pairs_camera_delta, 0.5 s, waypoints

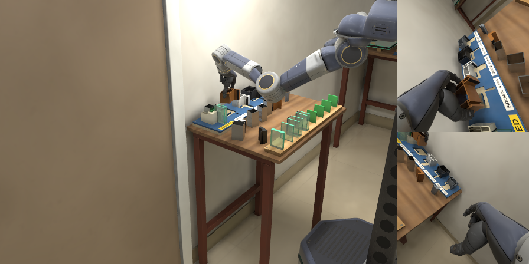R 654 -351 2132, 3 89 46, -90 -17 40, 54, tips 15 -1 124, 15 94 125, 6 43 74, -10 40 66, -21 39 60. L 135 -180 1963, -12 88 47, -41 39 -83, 43, tips 15 -7 125, 16 -85 125, 6 -45 63, -10 -42 56, -22 -42 51. Base. Camera 880, -3 -88 -46

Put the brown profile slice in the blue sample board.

R: position x=+1 y=+0 z=+0 rotation rx=+0.2 ry=-0.6 rz=-0.4 grip=+1 thumb thumb_x=+0 thumb_y=-1 thumb_z=+0 index index_x=+0 index_y=+0 index_z=+0 middle middle_x=+0 middle_y=+0 middle_z=-1 ring ring_x=+0 ring_y=+0 ring_z=-1 little little_x=-1 little_y=+0 little_z=-1 | L: position x=-14 y=+30 z=+36 rotation rx=-0.1 ry=+13.8 rz=+7.4 grip=-15 thumb thumb_x=+2 thumb_y=-30 thumb_z=-4 index index_x=+2 index_y=+30 index_z=-5 middle middle_x=+0 middle_y=+0 middle_z=+1 ring ring_x=+0 ring_y=+0 ring_z=+0 little little_x=+0 little_y=+0 little_z=+0 | base forward=+0 left=+0 turn_left=+0.0
